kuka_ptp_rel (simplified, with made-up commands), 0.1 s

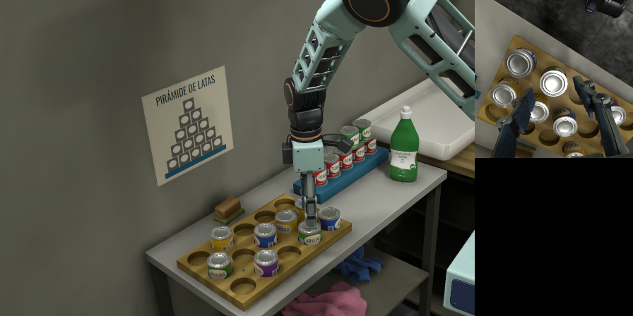R joints -36 38 -45 117 41 42 107, 459 -2 98, 0 0 -100, -62 78 0, 66. Torso joints 329. Camera -126 871 795, 59 -66 -47, -78 -62 -9

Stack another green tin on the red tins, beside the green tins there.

PTP_REL {A1 0.68, A2 0.86, A3 1.01, A4 0.03, A5 0.92, A6 -0.88, A7 -0.59}
